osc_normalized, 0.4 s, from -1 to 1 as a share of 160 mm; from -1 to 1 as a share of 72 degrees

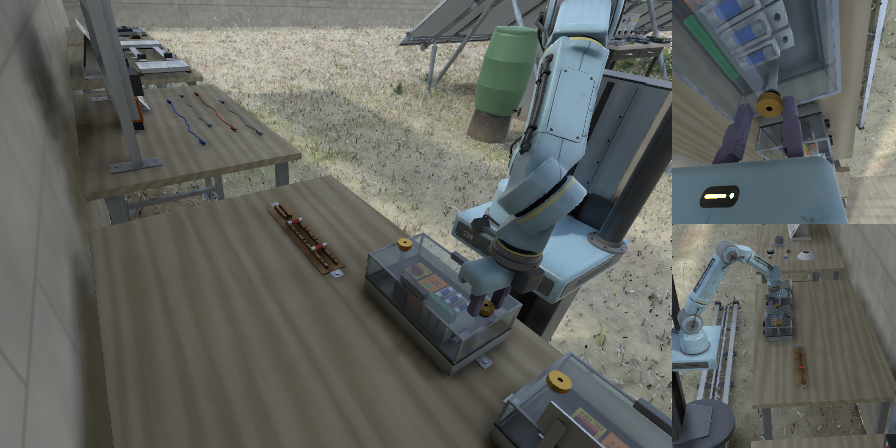R 505 234 113, 0 0 -100, -99 15 0, 36. Base. Camera 954 437 524, -46 -69 -56, -85 53 5

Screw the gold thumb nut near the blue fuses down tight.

[0.004, -0.009, 0.000, 0.002, 0.006, 0.117, 0.52, 0.000, 0.000, 0.000]
